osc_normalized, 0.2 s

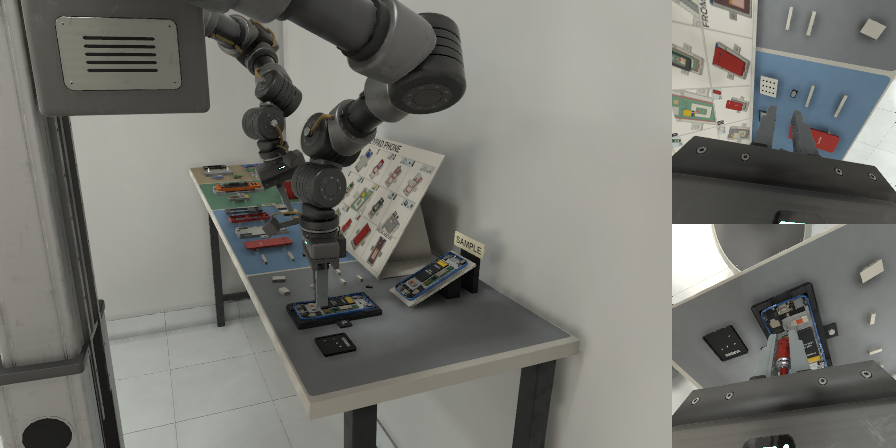R 313 29 43, 0 0 -100, 8 100 0, 15. L 338 348 133, 35 5 -94, -94 1 -35, 22. Base. Camera 106 -773 430, 27 92 -29, 96 -28 0

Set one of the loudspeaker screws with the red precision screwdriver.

[0.000, 0.000, -0.006, 0.000, 0.000, 0.081, 0.99, 0.000, 0.000, 0.000, 0.000, 0.000, 0.000, 0.60, 0.000, 0.000, 0.000]
